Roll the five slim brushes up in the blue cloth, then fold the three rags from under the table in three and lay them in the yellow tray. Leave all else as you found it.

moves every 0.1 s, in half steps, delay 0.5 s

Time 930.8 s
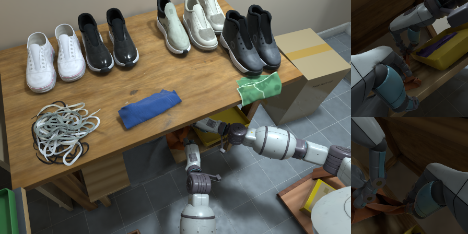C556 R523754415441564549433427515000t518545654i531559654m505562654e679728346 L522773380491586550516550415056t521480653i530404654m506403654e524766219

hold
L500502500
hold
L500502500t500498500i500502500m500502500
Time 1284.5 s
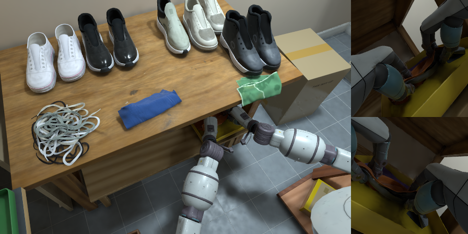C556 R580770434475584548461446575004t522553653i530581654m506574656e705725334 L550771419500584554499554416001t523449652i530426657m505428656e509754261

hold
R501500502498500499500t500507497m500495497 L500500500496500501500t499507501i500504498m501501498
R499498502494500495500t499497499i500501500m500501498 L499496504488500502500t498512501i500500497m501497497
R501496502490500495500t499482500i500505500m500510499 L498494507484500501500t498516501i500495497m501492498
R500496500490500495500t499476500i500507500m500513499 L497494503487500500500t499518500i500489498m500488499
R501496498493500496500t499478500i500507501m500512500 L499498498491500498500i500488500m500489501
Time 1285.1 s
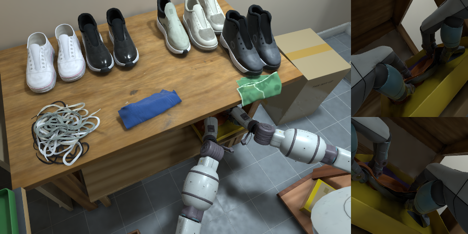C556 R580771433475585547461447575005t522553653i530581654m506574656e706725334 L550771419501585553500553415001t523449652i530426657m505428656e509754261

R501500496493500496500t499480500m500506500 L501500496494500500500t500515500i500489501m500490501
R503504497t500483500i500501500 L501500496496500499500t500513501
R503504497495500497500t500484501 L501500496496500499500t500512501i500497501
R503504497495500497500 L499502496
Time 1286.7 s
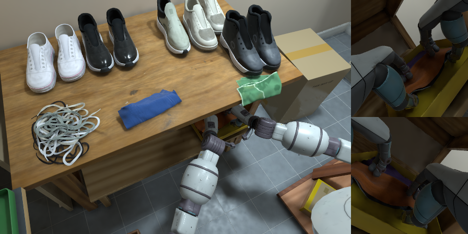C556 R581768431481592535458460581042t521526654i530588654m506589654e707717340 L550769416500592540500540408044t522476654i530412655m506411654e504750267

R500502500 L500498500
R499494498502500501500t499495500 L500488500502500501500
R501484496 L499478498504500501500
R500472494505500503500t500501500e511490501 L498470494506500500500e489498493
R498464494507500504500t500505500 L497466489506498500500e489498491
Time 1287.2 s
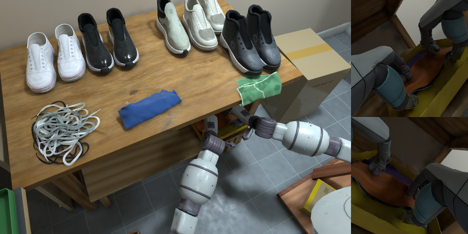C556 R582768431482592535457461581042t522526654i530588654m506589654e707716340 L550769416500592539500539408044t521476654i530412655m506411654e504750266

R495464491507500504500t500506500 L494464485508496500500
R495468489506500505500 L491466484508494500500
R496468487507500504500 L489470483506494500500
R498468486507500502500 L490470480506494500500
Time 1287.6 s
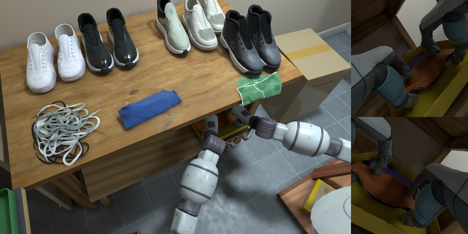C556 R582766430481592536458460581047t521521654i530588654m506589654e708716340 L550766416500591541500541409041t521473654i530412655m506411654e503750266

R497470482505500503500t500501500 L491470478506494500500
R498472478503500503500 L492474473504494501500
R499474475502500501500 L493476471502494501500
R501474475502500501500 L493476471502494501500
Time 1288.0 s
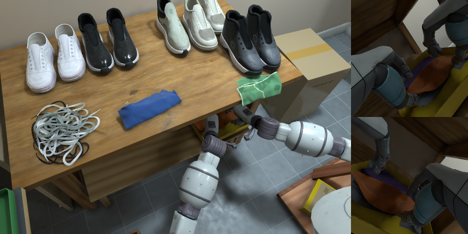C556 R581759428478589540459454579041t521527654i530588654m506589654e710715339 L548758413499589546502546411041t521473654i530412655m506411654e503751262

R500476473502500501500e511492497 L493476471502494501500
R498480473502500501500e510492497 L494480473502494501500
R498484480 L496484478
R500490487 L498492486500498500500
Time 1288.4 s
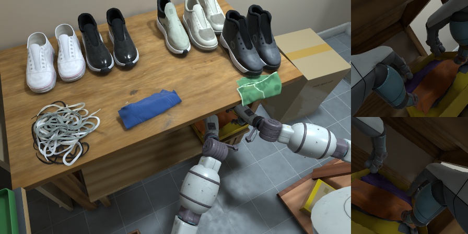C556 R580753424477587543460451577041t521527654i530588654m506589654e711715338 L546753408497587549506549413041t521473654i530412655m506411654e503752259

L498496494
hold
hold
hold
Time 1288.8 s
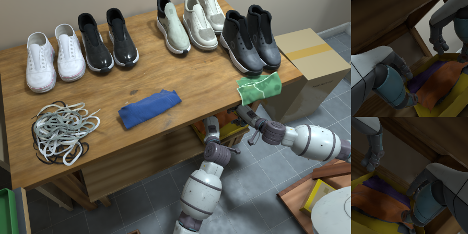C556 R580747418476586545460449576040t521528654i530588654m506589654e714713337 L545747402494586551509551415041t521473654i530412655m506411654e503754253

R500500492502500501500t500497500i500503500m500502500 L500500492502500499500t500502500i500497500m500498500
R499500484t500494500i500506500m500506500 L497500482502498499500t500506500i500494500m500494500
R499498475502498501500t500491500i500509500m500509500 L496500472504498501500t500509500i500491500m500491500e494508473
R500498473502498501500t500489500i500510500m500511500 L494498466504498501500t500511500i500490500m500490500e492508467
R502500470502500501500t500489500i500511500m500511500 L495500464504498501500t500511500i500489500m500489500e497508461
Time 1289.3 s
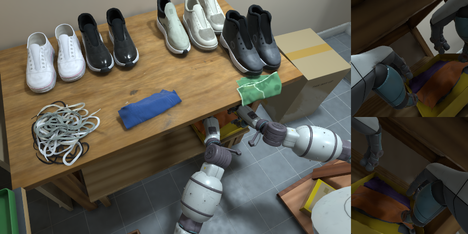C556 R580746417476586545460449576040t521528654i530588654m506589654e714713337 L544746400494586551510551415041t521473654i530412655m506411654e503754253

R501498468505500503500t500489500i500511500m500511500 L494498464504496501500t500512500i500489500m500489500e499508463
R499500469t500489500i500511500m500511500 L495500464504496501500t500511500i500489500m500489500
R499502469502500501500t501488500i500511500m500511500 L494500464t500511500i500489500m500489500
R499500469502500501500t501488500i500511500m500511500 L494500464502498501500t500511500i500489500m500489500
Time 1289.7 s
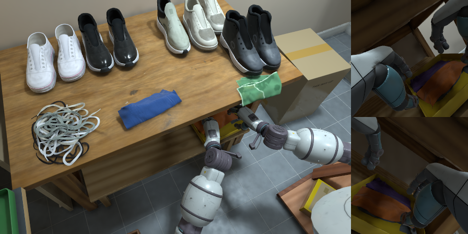C556 R580746414475585547460447575055t521521654i530596654m506596655e715714335 L544746396493585553511553416055t521479654i530404655m506404655e502755249

R501500468504498501500t500489499i500511500m500511500 L492500465504498501500t500512500i500489500m500489500
R499498469505498503500t500489499i500510500m500511500e509502487 L493502462504496501500t500511499i500492500m500489500
R499500469t500490499i500507500m500510500 L492500465504496501500t501510498i500493500m500489500
R499500469503500503500t500492499i500506499m500508500 L490500466504498501500t501507498i500493499
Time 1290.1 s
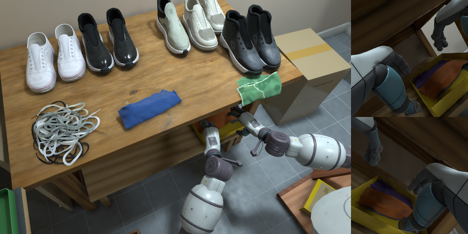C556 R580746407474583549461445573083t521507654i530610654m506610655e717716332 L542746389492583555512556418083t521493654i530390655m506390655e502757241

R499502469504500501500i500504499 L490502466505498503500
R497502468504500501500 L490502466505498503500
R497500470505500503500 L490502466504498501500t500501500m500499500
R497502470503500503500 L486502467504496501500e494498458
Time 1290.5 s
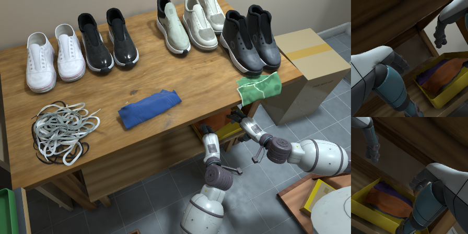C556 R579746400472581551461442571115t521490653i530626654m505626655e719717328 L540745380490581558514559420114t521509653i530375655m506374655e502759230

R497500470503500503500 L485502465504496501500e496498457
R497502468505498503500 L488502466504498501500
R497502468505498503500e502508487 L488502466505498503500
R495502468505500503500e500510487 L488502466504498501500
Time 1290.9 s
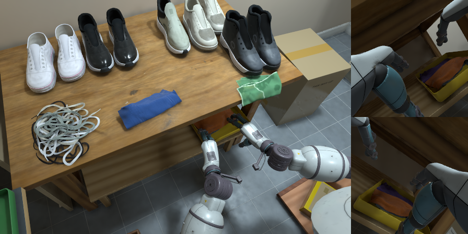C556 R579746394471580553462439570119t521486652i530629654m505630655e719719325 L538745374489579561514562422119t522513652i530371654m506370655e502759223

R495500470505500503500 L486502467504496501500
R497502470505500503500 L486502467504496501500
R497502470 L487502464505498503500
R497502468505500503500 L488502466505498503500
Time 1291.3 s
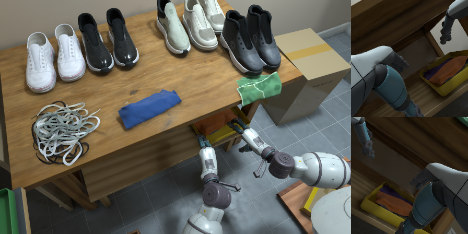C556 R578746386469577556463436567119t521486652i530630653m505630655e720722321 L535746365487576563515565425119t521514652i530371654m506370655e501759211

R497502468 L486502467504496501500
R497504470505500503500 L486502467504496501500
R495502470505498503500 L488502466504498501500e503490453
R497502470505498503500 L486504467505498503500e501488454
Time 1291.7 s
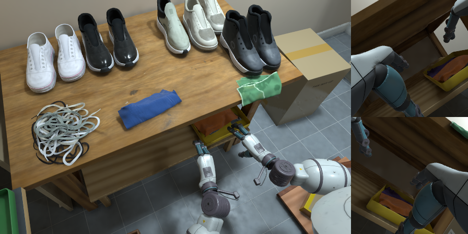C556 R577746380467574558464433565119t521486652i530630653m505630655e720725317 L532746358485574566516567428119t521514652i530371654m506370655e501758201

R498500471 L488502466504498501500
R497502476502500501500 L492502473504498501500
R497500482502500501500e498506492 L493500483502498501500
Re499502498 L495502491
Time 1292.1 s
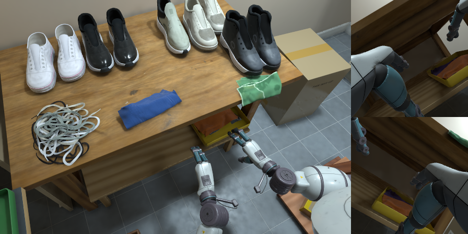C556 R576746374466572561465430563119t521486652i530630653m505630655e720727314 L529746352484572567517569430119t521514652i530371654m506370655e502757194

R499500498
hold
hold
hold
